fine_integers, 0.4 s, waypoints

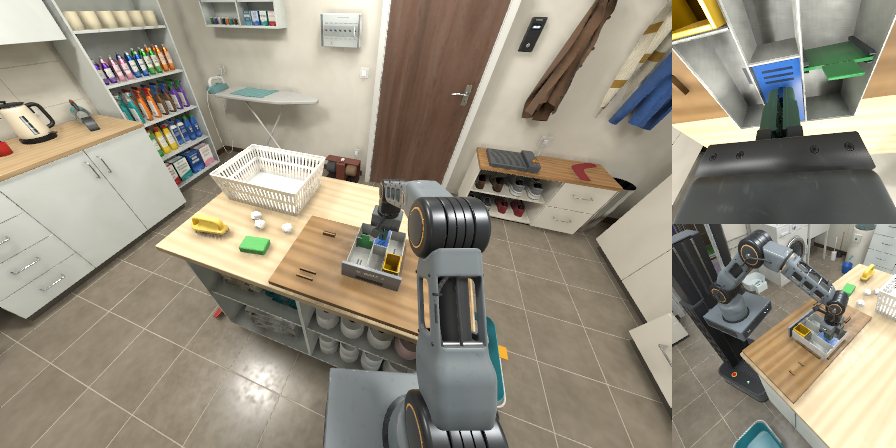R 594 36 89, 0 0 -100, 29 96 0, 4. Base. Camera 22 172 675, 72 4 -69, 6 -100 0
59377,3626,8857,4590,31049,23,376,0,0,0

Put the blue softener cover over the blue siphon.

59395,3629,8758,4597,31048,41,1676,16,0,5
